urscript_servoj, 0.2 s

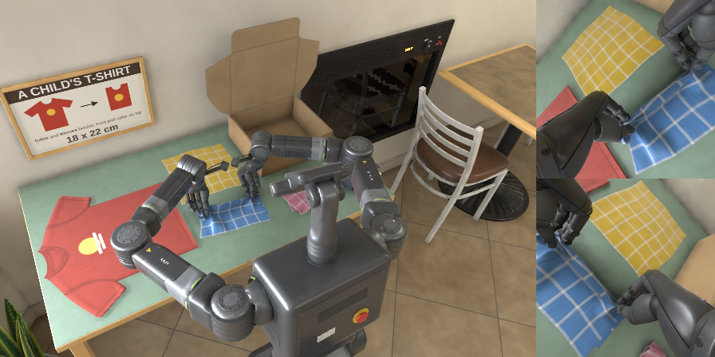R joints 97 29 -90 84 83 -77 47, 546 -91 27, -43 0 -90, 88 19 -43, 0, tips 15 37 125, 21 49 125, 4 50 125, -13 47 122, -28 49 110. L joints 94 27 -85 83 81 -80 46, 546 81 29, -44 0 -90, -88 21 43, 0, tips 15 -40 126, 21 -52 126, 4 -49 127, -13 -47 122, -28 -49 109. Torso joints 192. Base. Camera -365 417 1157, 60 -38 -71, -50 -87 4
servoj([1.6925, 0.4982, -1.5767, 1.4655, 1.4541, -1.3486, 0.8117]) # right
rq_move(255) # right
set_thumb([0.015, 0.037, 0.125]) # right
set_index([0.021, 0.049, 0.125]) # right
set_middle([0.004, 0.050, 0.125]) # right
set_ring([-0.013, 0.047, 0.122]) # right
set_little([-0.028, 0.049, 0.110]) # right
servoj([1.6361, 0.4760, -1.4876, 1.4531, 1.4076, -1.4012, 0.7955]) # left
rq_move(255) # left
set_thumb([0.015, -0.040, 0.126]) # left
set_index([0.021, -0.052, 0.126]) # left
set_middle([0.004, -0.049, 0.127]) # left
set_ring([-0.013, -0.047, 0.122]) # left
set_little([-0.028, -0.049, 0.109]) # left
set_torso([0.192])
set_base([0.000, 0.000, 0.0000])

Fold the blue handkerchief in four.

servoj([1.7028, 0.4956, -1.5987, 1.4618, 1.4630, -1.3314, 0.8128]) # right
set_thumb([0.019, 0.067, 0.111]) # right
set_index([0.019, 0.033, 0.118]) # right
set_middle([0.005, 0.042, 0.121]) # right
set_ring([-0.013, 0.048, 0.122]) # right
set_little([-0.027, 0.049, 0.110]) # right
servoj([1.6330, 0.4724, -1.4875, 1.4424, 1.4071, -1.3991, 0.7883]) # left
set_thumb([0.016, -0.057, 0.120]) # left
set_index([0.020, -0.043, 0.123]) # left
set_middle([0.005, -0.044, 0.124]) # left
set_base([0.000, 0.000, 0.0002])
